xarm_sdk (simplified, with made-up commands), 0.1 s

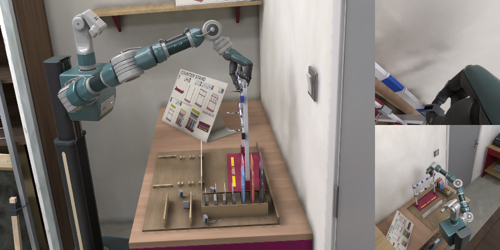R 741 -150 412, 0 -25 -97, 97 25 -6, 0, tips 15 37 124, 16 59 125, 6 45 63, -10 43 56, -22 42 51. Base. Camera 1059 -1730 903, -30 88 -36, 95 29 -8
arm.set_servo_cartesian([740.9, -150.5, 412.2, -176.5, 13.8, 105.3])
arm.set_gripper_position(0)
arm.move_thumb(15.3, 37.4, 123.8)
arm.move_index(15.7, 59.3, 124.9)
arm.move_middle(6.3, 45.2, 62.8)
arm.move_ring(-10.1, 43.2, 55.5)
arm.move_little(-21.9, 41.9, 50.9)
base.move(0.0, 0.0, 0.0)

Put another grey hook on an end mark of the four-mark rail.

arm.set_servo_cartesian([740.0, -150.5, 400.3, -177.3, 13.9, 105.1])
arm.move_thumb(16.1, 48.2, 120.0)
arm.move_index(18.0, 47.8, 121.0)
arm.move_middle(6.2, 44.7, 63.1)
arm.move_ring(-10.4, 42.7, 55.7)
arm.move_little(-21.3, 41.1, 51.1)
